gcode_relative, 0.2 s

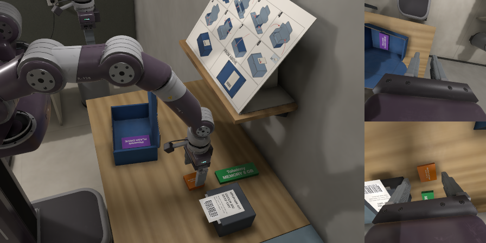R 540 -310 75, 0 1 -100, -1 100 1, 80. L 315 188 303, 0 0 -100, -1 100 0, 30. Base. Camera 271 -818 846, 28 66 -69, 94 -34 5

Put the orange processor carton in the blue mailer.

T1 G91 G1 X4.7 Y0.9 Z-7.6 A-0.1 B-0.2 C1.1 S79.8
